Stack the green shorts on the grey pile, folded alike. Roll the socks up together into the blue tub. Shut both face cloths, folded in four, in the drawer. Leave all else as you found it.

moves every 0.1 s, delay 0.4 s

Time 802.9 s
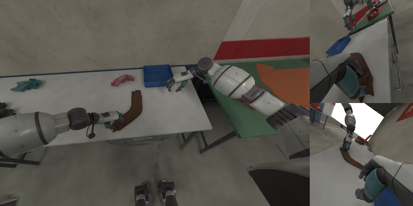C555 R534644379474597500403474501037t522529653i530586655m506587654e635597291 L434671321502600502426503432035t522470653i530415655m506415654e332567239 E494554

hold
Lt500498499i499500500m500500501
L500503500t500495499i500504500m499504500
L501503501t500494500m499505500
L501503502t500496500i500505500m500505500
L501503502t500497500i500505500m500505500
L501503501t500496500i500505500m500505500
L501503501i500505500m500505500
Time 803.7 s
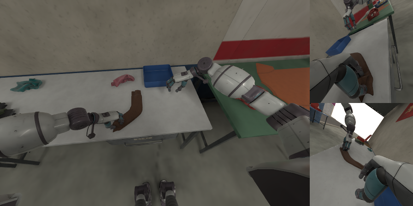C555 R534644379474597500403474501037t522529653i530586655m506587654e635597291 L434670321502600502426502432030t521467653i530416655m506416654e332567239 E494554

L501503501t500496500i500505500m500505500
L502503502t500495500i500505500m500505500
L502503502t500495500i500505500m500504500
L501503502t500495500i500505500m500504500
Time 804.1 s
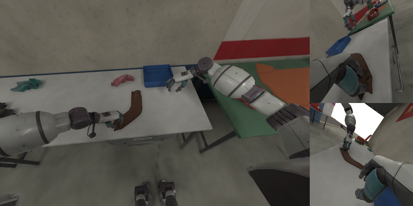C555 R534644379474597500403474501037t522529653i530586655m506587654e635597291 L435670322502600502426502432019t522462653i530422655m506423654e332568240 E494554

L501503501t500495500i500505500m500504501
L501503501t500494500i500505500m500504501
L501503502t500494499i500506500m500505500
L501503502t500497499i500506500m500506500
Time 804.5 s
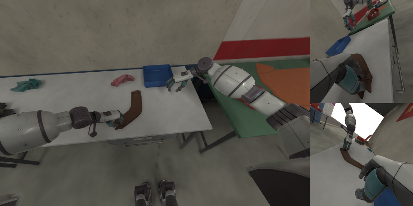C555 R534644379474597500403474501037t522529653i530586655m506587654e635597291 L436670323502600502426502432009t522457654i530428655m506428654e333568241 E494554

Li500507499m500506500
Li500506499m500503500
Lt501484496i500508497m500503498
Lt503469489i499517492m501507495
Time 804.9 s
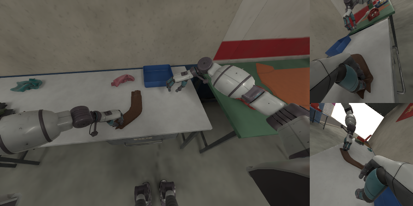C555 R534644379474597500403474501037t522529653i530586655m506587654e635597291 L436670323502600502426502432003t521456654i530432655m506432655e333569242 E494554

L499503500t505457482i498524488m501512493
Lt505456481i499524488m501512494
hold
Li498527487
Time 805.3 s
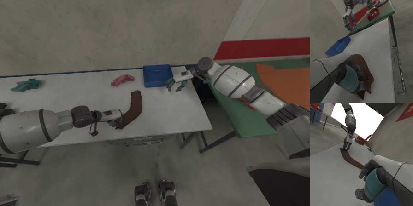C555 R534644379474597500403474501037t522529653i530586655m506587654e635597291 L437670324502600502426502432001t521458655i530438655m505436655e333569243 E494554

Lt505458481
hold
L500500500m502510495
L501499501499500501500
L502499503498500502500
L503496504497500503500
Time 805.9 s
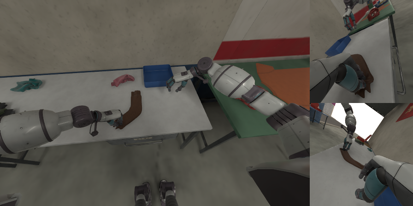C555 R534644379474597500403474501037t522529653i530586655m506587654e635597291 L437670324502600501426502432000t522455654i530435655m505439653e333569243 E494554

L504492505496500504500
L505490507495500506500
L506490507494500507500
L507490507494500507500
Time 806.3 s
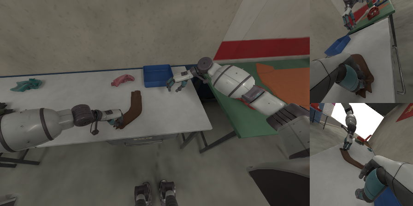C555 R534644379474597500403474501037t522529653i530586655m506587654e635597290 L437670324500600499426499432000t522454654i530435656m507438654e334569244 E494554

L508491508493500508500
L508493508493500508500
L507495507493500507500
L506497505494500506500
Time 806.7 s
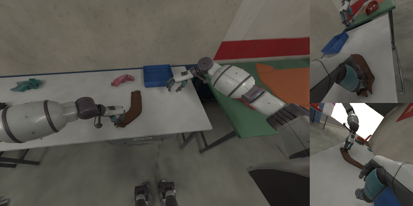C555 R534644379475597500403475501037t522529653i530586655m506587654e635597290 L439665326491599492427488433000t522454654i530435656m507438654e336569251 E494554

L505498504496500505500
L503498502498500503500
L501499501
hold
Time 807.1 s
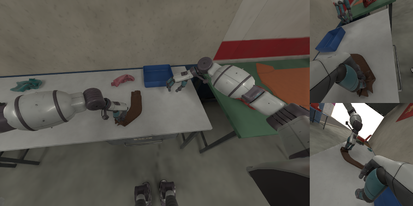C555 R534644379475597500403475501037t522529653i530586655m506587654e635597290 L442662329481596482429474435000t522454654i530435656m507438654e340570261 E494554

hold
hold
L500501500499500501500
L501501501498500502500
L503500502497500503500
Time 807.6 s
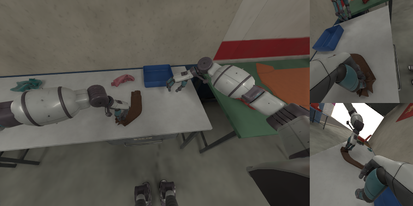C555 R534644379474597500403474501037t522529653i530586655m506587654e635597291 L443662330477595480430469436000t522455654i530435656m507439654e343570266 E494554

L503500502496500504500
L504501503496500505500
L505501504495500505500
L505501505494500506500
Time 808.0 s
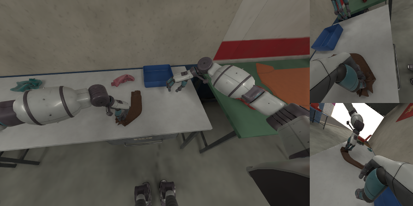C555 R534644379474597500403475501037t522529653i530586655m506587654e635597291 L443662330476594478430467436000t522455654i530435656m507439654e343571267 E494554

L505501505493500507500e516498526
L505502505492500508500
L506502506492500509500
L506503505492500509500
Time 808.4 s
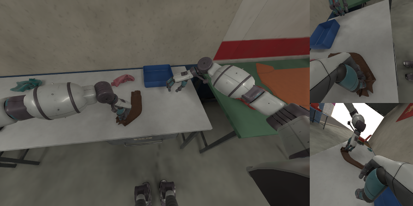C555 R534644379475597500403475501037t522529653i530586655m506587654e635597290 L444662331469591471433458439000t522455654i530435655m507439654e347571274 E494554

L506503505492500509500
L505504505492500509500
L505505504493500508500
L505506504494500507500
